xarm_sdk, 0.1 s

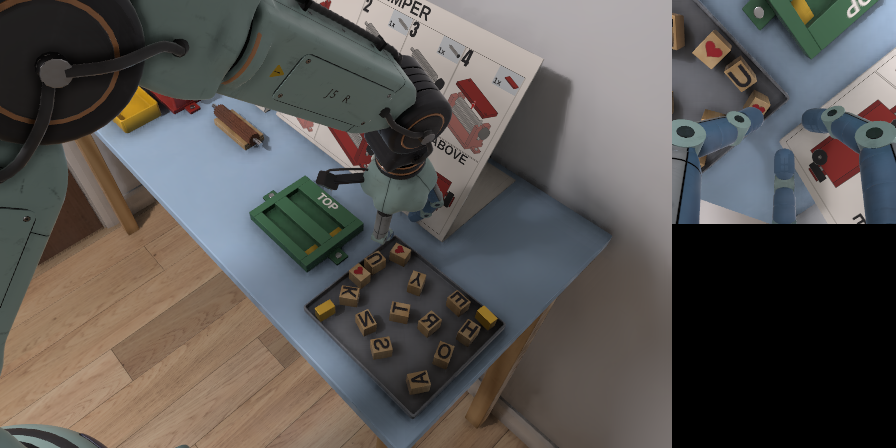R 535 -20 89, 18 13 -98, 92 33 21, 36, tips 0 -27 146, 22 12 146, -22 13 146. Base. Camera 158 -330 687, 40 47 -79, 74 -67 -3
arm.set_servo_cartesian([535.2, -19.6, 89.3, 167.7, -3.6, 110.3])
arm.set_gripper_position(213)
arm.move_thumb(0.0, -27.4, 146.5)
arm.move_index(21.6, 12.4, 146.3)
arm.move_middle(-21.6, 12.8, 146.2)
base.move(0.0, 0.0, 0.0)

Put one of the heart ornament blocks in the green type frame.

arm.set_servo_cartesian([539.0, -22.0, 78.1, 171.8, 0.1, 131.7])
arm.set_gripper_position(228)
arm.move_thumb(0.0, -27.2, 146.7)
arm.move_index(23.5, 13.5, 146.9)
arm.move_middle(-23.2, 14.0, 146.8)
base.move(-0.1, 0.1, 0.0)
